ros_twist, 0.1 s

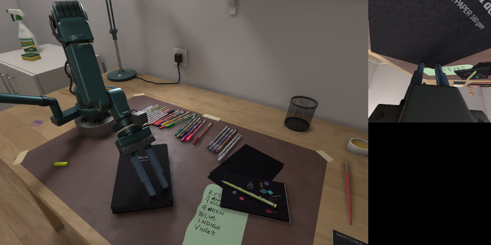R 385 -116 39, 67 -20 -71, 30 96 1, 24. Camera 626 -341 434, -48 68 -56, 82 57 -2

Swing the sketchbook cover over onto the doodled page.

twist: {linear: {x: 0.000, y: 0.000, z: 0.000}, angular: {x: 0.00, y: 0.00, z: 0.00}}
gripper: {position: 0.024}
